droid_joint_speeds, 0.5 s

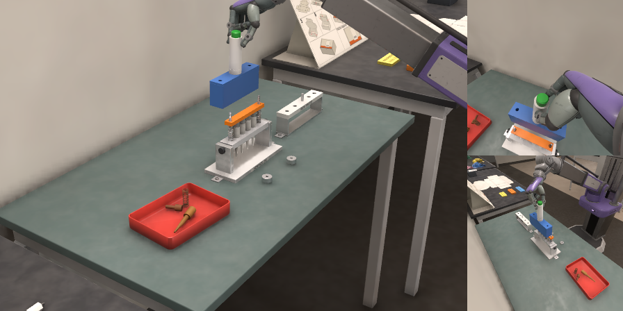R joints -10 115 244 20 -74 15, 799 232 331, -5 47 -88, 99 11 0, 8, tips 15 26 122, 15 67 123, 7 32 71, -8 28 66, -17 31 56. Torso joints 459. Base. Camera -222 1408 824, 58 -67 -47, -75 -66 0

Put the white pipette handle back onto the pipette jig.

[0.00, 0.02, -0.044, 0.00, -0.02, 0.01, 1.00, 0.000, 0.000, 0.000, 0.000, 0.000, 0.000, 0.000, 0.000, 0.000, 0.000, 0.000, -0.004, 0.000, 0.000, 0.000, 0.000, 0.000, 0.000, 0.000]
